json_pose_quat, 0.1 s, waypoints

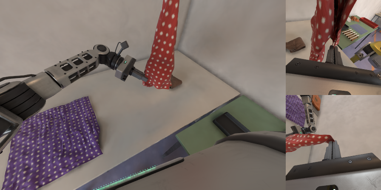R 419 -210 1403, 48 84 -26, 13 23 96, 2. L 429 -132 1042, -50 -76 -41, -84 55 0, 2. Base. Head -17 52. Camera 112 -23 1342, 59 -18 -78, -30 -96 0
{"right": {"position": [0.419, -0.210, 1.403], "rotation": [0.155, 0.206, 0.768, 0.586], "gripper": 0.002}, "left": {"position": [0.429, -0.132, 1.042], "rotation": [0.480, 0.398, -0.738, 0.259], "gripper": 0.002}, "base": [0.000, 0.000, 0.000], "head": [-0.301, 0.900]}

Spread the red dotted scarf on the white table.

{"right": {"rotation": [0.158, 0.209, 0.767, 0.586], "gripper": 0.003}, "left": {"rotation": [0.479, 0.400, -0.737, 0.260], "gripper": 0.000}, "base": [0.000, 0.000, -0.146], "head": [-0.295, 0.897]}
